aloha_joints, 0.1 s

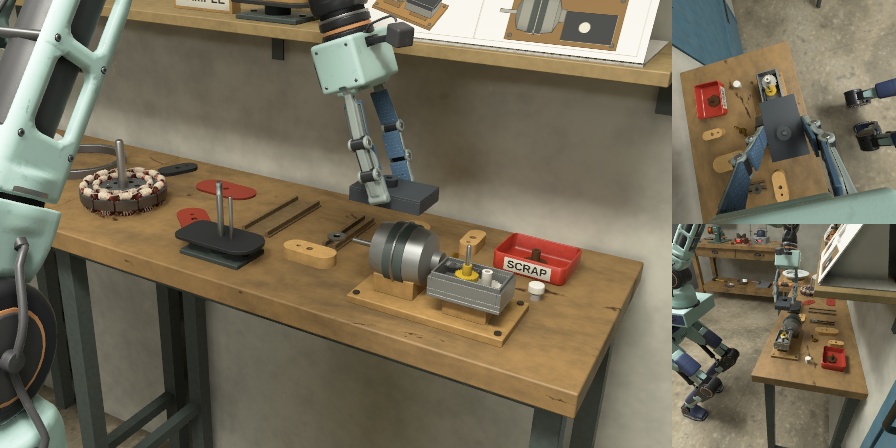R joints -5 29 -3 77 -20 75 97, 581 -67 181, 0 -35 -94, -100 -2 0, 59. Torso joints 217. Base. Camera -235 -473 511, 79 47 -40, 52 -86 2
[-0.086, 0.512, -0.047, 1.346, -0.345, 1.313, 1.692, 0.43, 0.217, 0.000, 0.000, 0.000]

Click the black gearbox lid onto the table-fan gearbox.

[0.020, 0.546, -0.030, 1.315, -0.361, 1.276, 1.613, 0.36, 0.217, 0.000, 0.000, 0.000]
